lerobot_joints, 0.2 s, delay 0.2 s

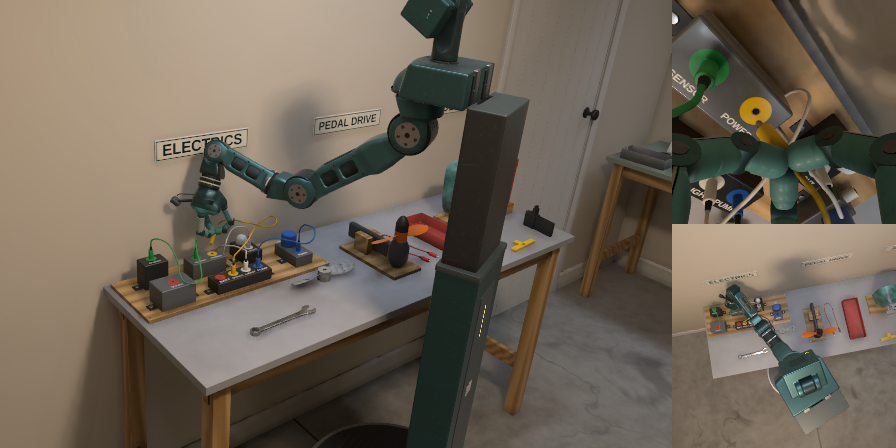R joints -7 46 62 27 -104 103, 603 83 917, 1 -24 -97, 3 -97 24, 2, tips 0 -6 134, 9 5 137, -9 5 137. Torso joints 689. Base. Camera -481 1516 1773, 40 -82 -41, -88 -47 9
{"j1.pos": -7.5, "j2.pos": 45.9, "j3.pos": 62.2, "j4.pos": 27.1, "j5.pos": -103.7, "j6.pos": 103.3, "grip.pos": 1, "thumb_x.pos": 0.0, "thumb_y.pos": -6.1, "thumb_z.pos": 133.9, "index_x.pos": 9.1, "index_y.pos": 5.3, "index_z.pos": 136.9, "middle_x.pos": -9.1, "middle_y.pos": 5.3, "middle_z.pos": 137.1, "t1.pos": 688.5, "forward.pos": 0.0, "left.pos": 0.0, "turn_left.pos": 0.0}

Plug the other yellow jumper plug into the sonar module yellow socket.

{"j1.pos": -7.8, "j2.pos": 44.8, "j3.pos": 59.6, "j4.pos": 26.0, "j5.pos": -100.3, "j6.pos": 101.6, "grip.pos": 0, "thumb_x.pos": 0.0, "thumb_y.pos": -1.1, "thumb_z.pos": 130.9, "index_x.pos": -1.9, "index_y.pos": -1.7, "index_z.pos": 127.9, "middle_x.pos": 2.9, "middle_y.pos": -1.8, "middle_z.pos": 128.2, "t1.pos": 688.5, "forward.pos": 0.2, "left.pos": 0.0, "turn_left.pos": 0.0}
